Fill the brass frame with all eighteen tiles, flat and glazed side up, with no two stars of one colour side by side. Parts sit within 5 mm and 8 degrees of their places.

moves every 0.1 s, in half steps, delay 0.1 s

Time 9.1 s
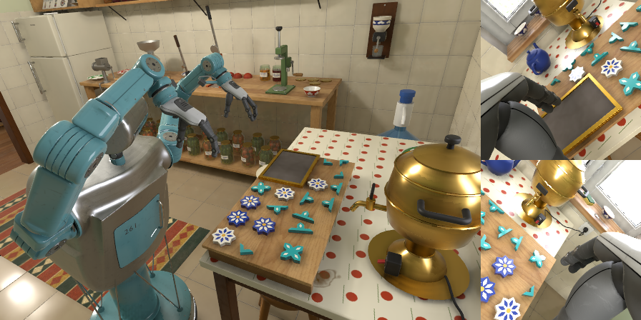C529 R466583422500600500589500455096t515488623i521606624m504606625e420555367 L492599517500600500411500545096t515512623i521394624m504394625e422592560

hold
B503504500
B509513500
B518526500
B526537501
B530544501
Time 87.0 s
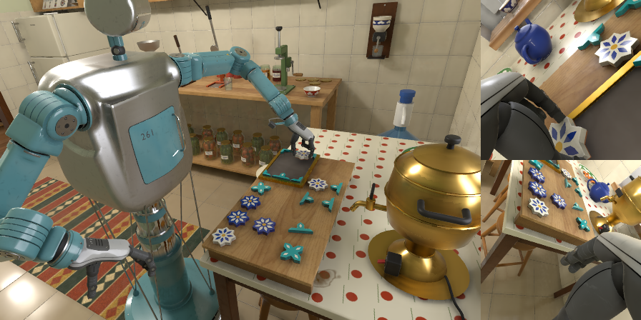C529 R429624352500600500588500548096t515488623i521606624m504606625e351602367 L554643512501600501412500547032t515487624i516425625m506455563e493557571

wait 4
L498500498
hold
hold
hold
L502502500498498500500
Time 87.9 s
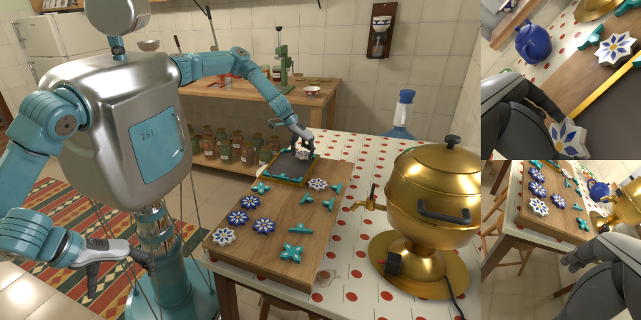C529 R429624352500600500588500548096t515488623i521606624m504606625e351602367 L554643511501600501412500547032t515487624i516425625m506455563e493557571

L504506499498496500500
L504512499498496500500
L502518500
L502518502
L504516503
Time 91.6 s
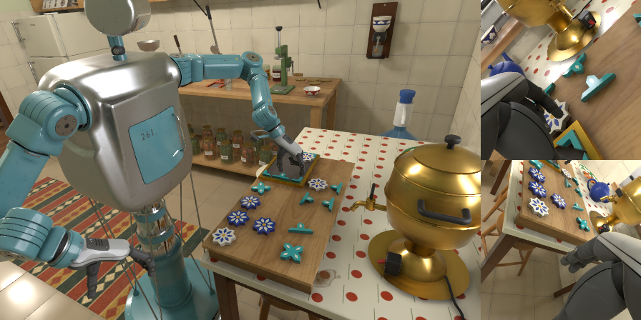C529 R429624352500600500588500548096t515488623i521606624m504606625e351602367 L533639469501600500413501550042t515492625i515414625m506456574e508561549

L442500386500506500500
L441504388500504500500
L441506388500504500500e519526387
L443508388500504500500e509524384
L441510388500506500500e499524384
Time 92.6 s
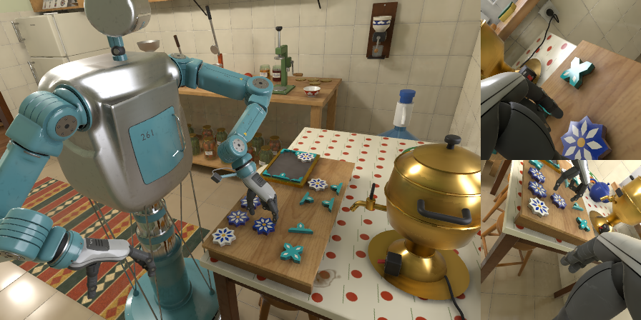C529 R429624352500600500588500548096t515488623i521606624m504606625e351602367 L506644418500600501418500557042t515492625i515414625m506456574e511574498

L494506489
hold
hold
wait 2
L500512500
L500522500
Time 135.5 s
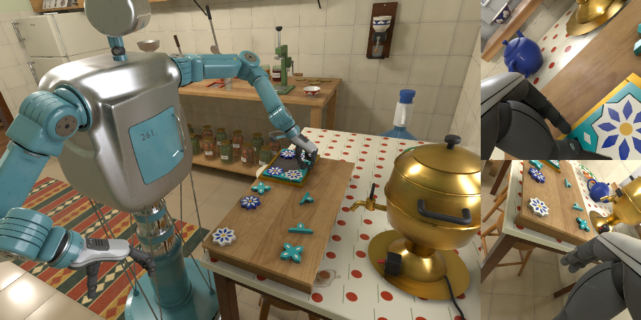C529 R429624352500600500588500548096t515488623i521606624m504606625e351602367 L555648494504600500411504546005t515467624i516441626m507455563e503560559

L500492500m500501504
L500476500m500501507
L498466489t500503501i500497500
L493470474m500499504e508484491
L486476448500502502500t500503500m500500502
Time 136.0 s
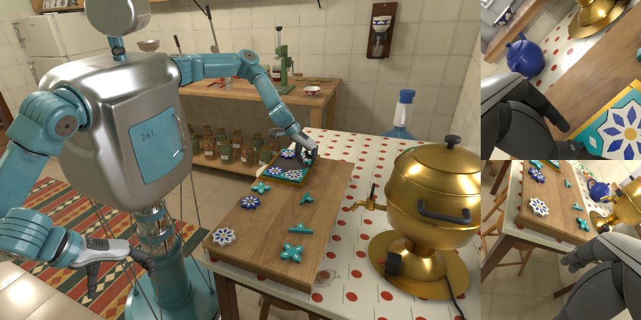C529 R429624352500600500588500548096t515488623i521606624m504606625e351602367 L554643492504600500411504546007t515469624i515437626m507456570e503558559

L483480425500504502500m500500502
L478486408500506502500m499500502
L475494401502506502500m499500502
L474500397502506502500m500500502e534508425
L474506397500506502500e531508417
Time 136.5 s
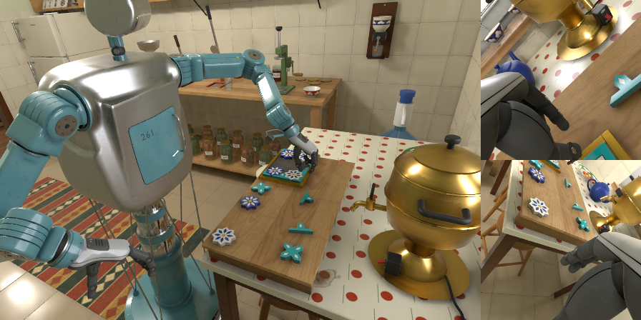C529 R429624352500600500588500548096t515488623i521606624m504606625e351602367 L549639471502600500413502550010t515471624i515436626m506456573e511559544

L477514403500506502500e525512419
L480520416500504502500e517520426
L485522436500504502500e510520443
L488522459e506516460
L494516478
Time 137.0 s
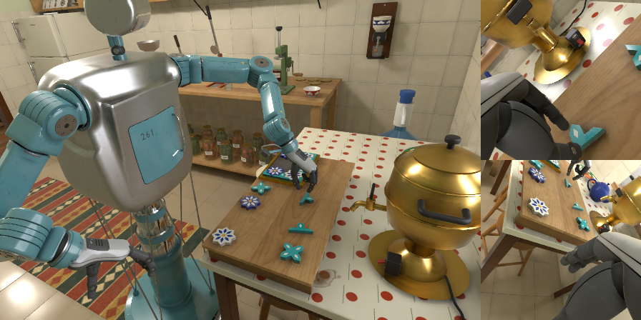C529 R429624352500600500588500548096t515488623i521606624m504606625e351602367 L543644449500600500416500554010t515471624i515436626m507456574e515563527

L498508491
hold
hold
L500512502
L500524502
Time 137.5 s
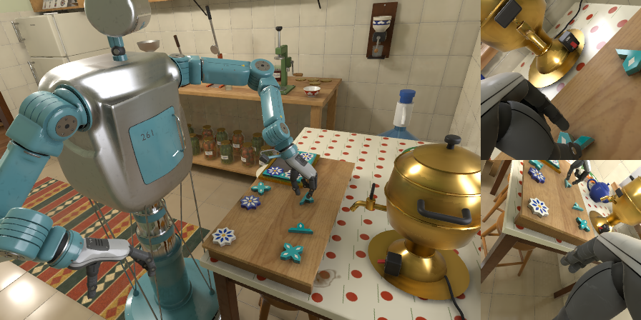C529 R429624352500600500588500548096t515488623i521606624m504606625e351602367 L543645448500600500416500554010t515471624i515436626m507456574e515564526

L500528500
L500522498
L500516500
L502510500t500498500i500504500
Lt500496500i500506500
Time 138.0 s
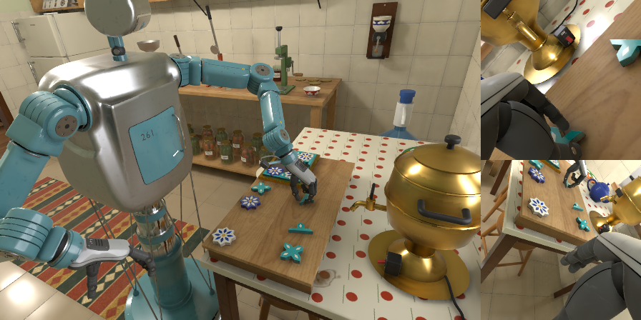C529 R429624352500600500588500548096t515488623i521606624m504606625e351602366 L543651448500600500416500554010t515471624i515436626m507456574e514567525

L500502500t500496500i500506500
Lt500496500i501507499
Lt500496500i501507500
Lt500496500
Lt500498499i500503498
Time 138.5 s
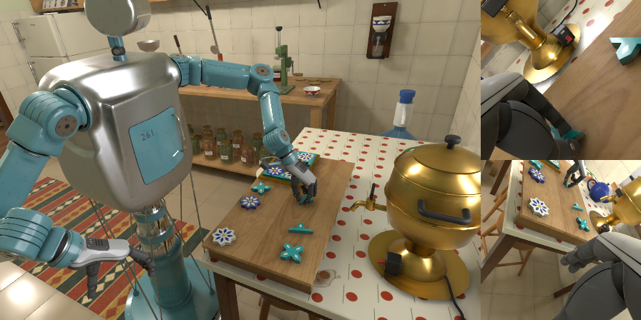C529 R429624352500600500588500548096t515488623i521606624m504606625e351602367 L543651448500600500416500554001t515466625i516444627m506456574e514567525

Lt500494498i501507497m500500497
L500498500t501493497i502507496
L500490500t501491497i502508497m500500497
L500478502t501492498m500500497
L498472512m500500497
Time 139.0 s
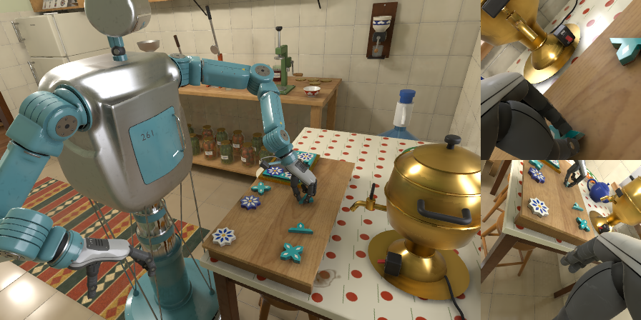C529 R429624352500600500588500548096t515488623i521606624m504606625e351602367 L543650448500600500416500554000t515465624i517445625m507456571e514566526

L495468525m500500497
L488466549500498502500e496468550
L484464570m500500497
L479468592500498500500
L477474605500496500500
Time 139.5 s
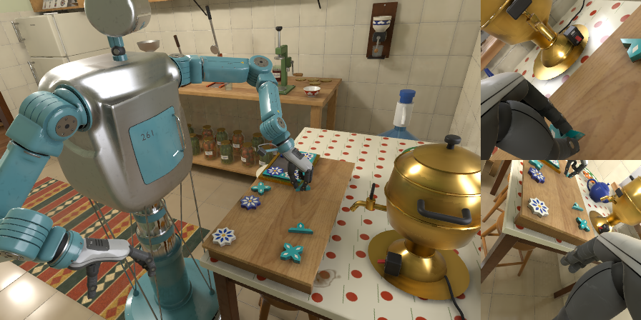C529 R429624352500600500588500548096t515488623i521606624m504606625e351602367 L540641460500600499415500553000t515465624i517444625m507456566e512560541

L475482613500496502500i500509497m500500497
L475488615500496502500
L474496617500496502500
L475500615500496502500
L475506615500496502500
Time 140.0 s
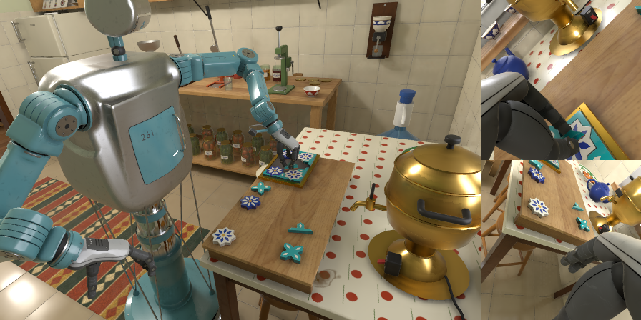C529 R429624352500600500588500548096t515488623i521606624m504606625e351602367 L534638490499600499413500550000t515465624i516445625m507456563e495557569

L475510613500496500500
L477516602500496500500
L479518585
L488518561500498500500
L492516539
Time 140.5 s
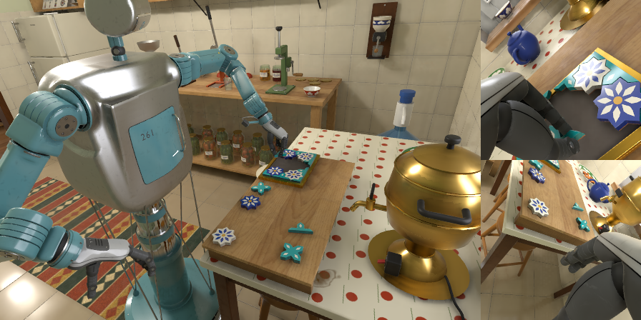C529 R429624352500600500588500548096t515488623i521606624m504606625e351602367 L528641516499600498412500547000t515465624i516445625m507456563e476555583

L496510520
hold
hold
hold
L502504498498496502500
L504506499497492504500
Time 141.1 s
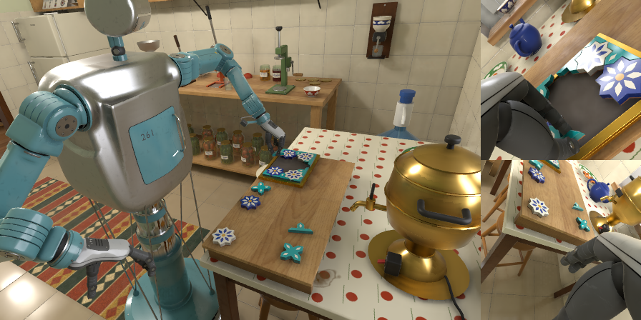C529 R429624352500600500588500548096t515488623i521606624m504606625e351602367 L527643519499600498411500547000t515465624i516445625m507456563e475554584

L504512501497494504500
L502514500
L502510500
L504506499
hold
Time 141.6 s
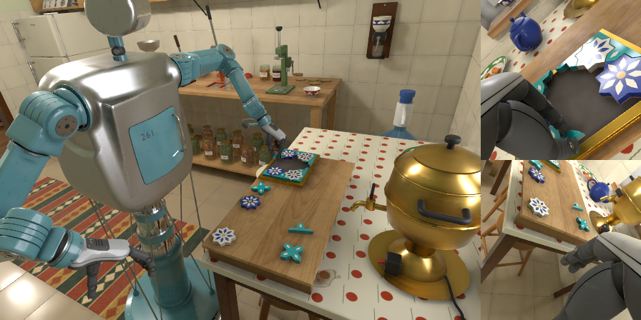C529 R429624352500600500588500548096t515488623i521606624m504606625e351602367 L528645519497600496410499544000t515465624i516445625m507456563e477555583

L502504500
L500508500
L500512500
L502508502
L501504504
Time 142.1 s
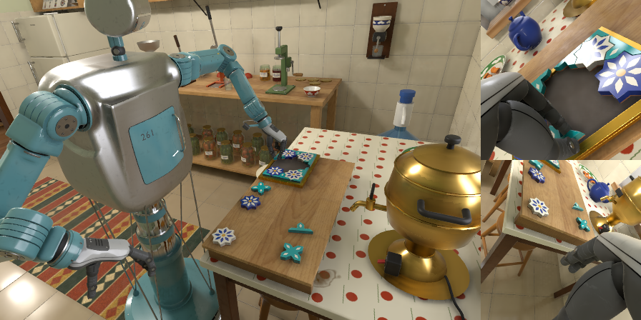C529 R429624352500600500588500548096t515488623i521606624m504606625e351602367 L528648519498600496410500544000t515465624i516445625m507456563e478555582

hold
hold
hold
Lt501496499i501504499
Lt499500500i500500501
Lt500501500i500499500
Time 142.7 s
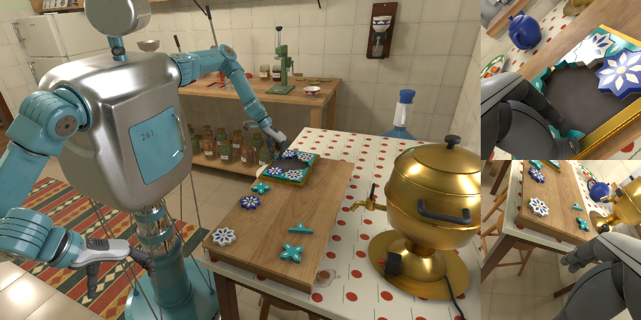C529 R429624352500600500588500548096t515488623i521606624m504606625e351602367 L528648520498600496410500544001t515466624i516444626m507456563e478555582

Lt500502500i500499499
Lt500502500i500498499
Lt500503500i499497500
Lt500502500
Lt500499500i499496500m500502503
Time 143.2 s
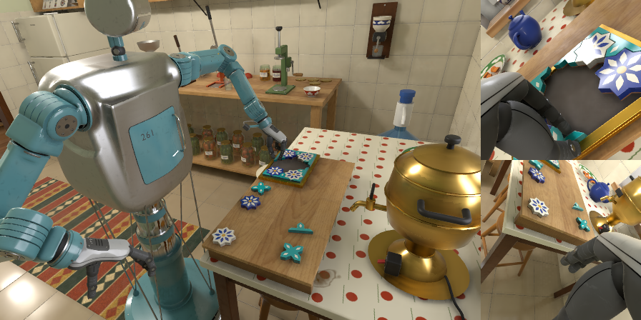C529 R429624352500600500588500548096t515488623i521606624m504606625e351602367 L529648520498600496410500544006t515469624i516441626m507456563e478555582

Lt500499500m500501507
Lm500499506
L500492500m500500504
L500476500m500500502
L500456500m500500502
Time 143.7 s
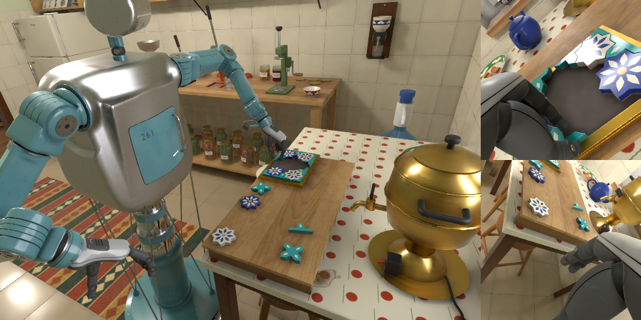C529 R429624352500600500588500548096t515488623i521606624m504606625e351602367 L529646520498600496410499544006t515468624i515438626m507457570e477555583

L498440500m500500502
L500432500m499500502
L500430500m499500502
L500444500m500500502
L500472500m500499502
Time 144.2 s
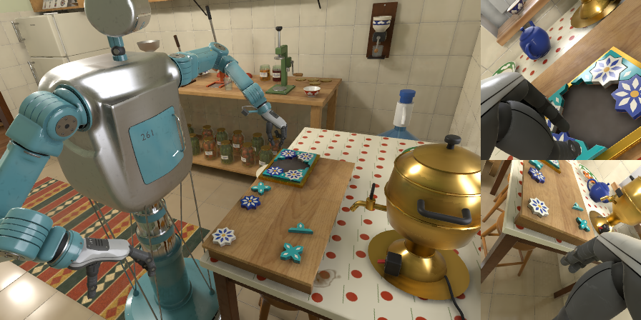C529 R429624352500600500588500548096t515488623i521606624m504606625e351602367 L528629520498600496410500544006t515468624i515438626m506457573e469552587

hold
hold
L500500500
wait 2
L506502499502502498500
L515502495504506499500
